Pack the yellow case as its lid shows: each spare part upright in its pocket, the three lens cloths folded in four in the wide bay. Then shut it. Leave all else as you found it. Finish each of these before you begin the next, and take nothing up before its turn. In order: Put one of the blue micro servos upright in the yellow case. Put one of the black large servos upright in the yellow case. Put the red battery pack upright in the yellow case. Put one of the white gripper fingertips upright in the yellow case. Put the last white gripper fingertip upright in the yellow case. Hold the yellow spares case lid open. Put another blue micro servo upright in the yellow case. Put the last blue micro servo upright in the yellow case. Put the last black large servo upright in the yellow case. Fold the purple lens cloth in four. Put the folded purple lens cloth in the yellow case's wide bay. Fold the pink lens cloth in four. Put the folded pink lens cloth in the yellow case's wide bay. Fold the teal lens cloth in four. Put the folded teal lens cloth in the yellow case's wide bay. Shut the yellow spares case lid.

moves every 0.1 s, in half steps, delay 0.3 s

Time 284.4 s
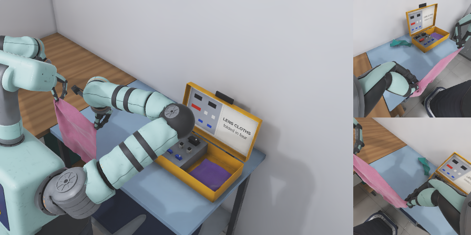C541 R442715480456588484552539576000t511541604i519541605m504539605e509656425 L401716514500574433425456451000t512464603i519456605m504457603e310666517

R500550497 L503552500503498497500
R503552500503502497500 L505552504505496497500
R506550502507502495500 L508552506507496495500
R516540515508502494500 L517540517509494492500
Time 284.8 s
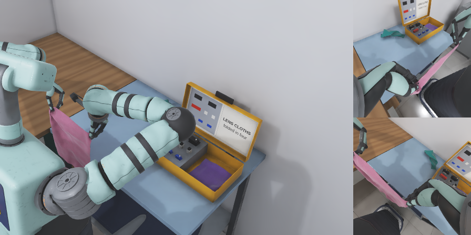C541 R439725477453586480549544575000t511541604i519541605m504539605e510662428 L399727511495571430425451455000t512464603i519456605m504457603e311668519

R527528527509502489500 L526526529513492490500
R532522534510504488500 L531522535515490489500
R535520536510504488500 L532520537515488489500
R533522535510504488500 L532520537515488489500
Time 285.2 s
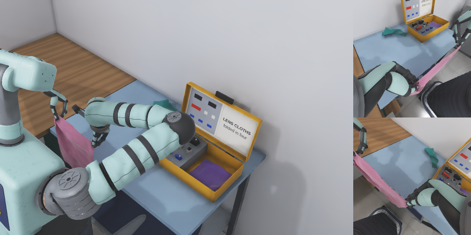C541 R442734480456589485552539576000t511541604i519541605m504539605e510668431 L402736515501575434425457450000t512464603i519456605m504457603e313672522

R533522535510504488500 L533520535515490489500
R533522535510504488500 L533520535516490487500e522518518
R533520535510504488500 L533520535516488487500
R533520535510504488500 L534518538513490490500
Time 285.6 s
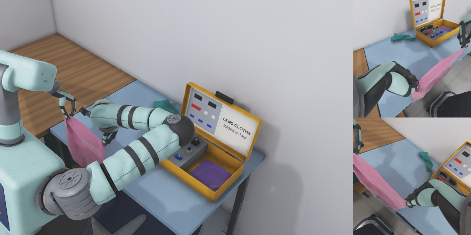C541 R449739489464593492557528577000t511541604i519541605m504539605e510671433 L409742524512580442426468441000t512464603i519456605m504457603e317677526

R534518538509504489500 L534518538512492492500
R535516539506502492500 L534516538509492492500
R535516539507502495500 L535514539508492494500
R535516536507502495500 L537512540508494494500
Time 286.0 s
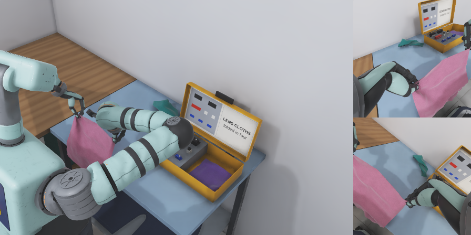C541 R457745498473596499561518577000t511541604i519541605m504539605e509676435 L417747533522584451428480433000t512464603i519456605m504457603e321682530

R536514538506502492500 L535512542508494494500
R536514538506502492500 L534514541507494495500
R534514538505502494500 L535514539507494495500
R535514539507502495500 L537512540508494494500
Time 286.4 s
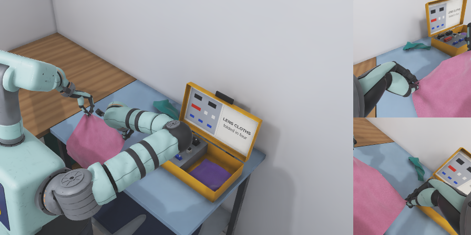C541 R465749507477597503563512577000t511541604i519541605m504539605e509681436 L425751542529585457430488429000t512464603i519456605m504457603e327688534

R536514538507502495500 L535512539508496494500
R530512533505500494500 L531512535507496495500
R526510529505500494500 L527510530505494497500
R522508523505502497500 L522506523505496497500
